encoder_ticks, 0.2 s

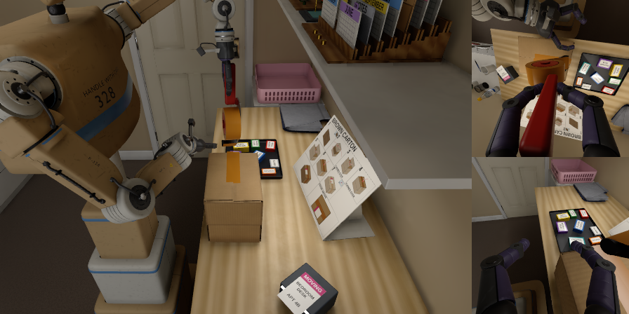R joints 32 3 -75 87 -23 -27 125, 287 194 243, 17 83 -53, 98 -20 0, 69, tips 0 -43 146, 0 43 146. L joints 120 27 -104 102 -71 27 89, 394 162 472, 3 -22 -98, -17 96 -22, 15, tips 0 17 145, 0 -15 146. Torso joints 725. Base. Camera 442 -737 872, -3 80 -60, 100 2 -2
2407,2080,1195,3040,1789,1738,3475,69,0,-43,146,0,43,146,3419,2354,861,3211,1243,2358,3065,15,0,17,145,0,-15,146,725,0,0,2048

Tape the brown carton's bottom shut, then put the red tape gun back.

2405,2090,1197,3049,1789,1741,3475,69,0,-43,146,0,43,146,3420,2345,864,3209,1243,2359,3071,0,0,-11,132,0,21,123,725,0,-38,2026
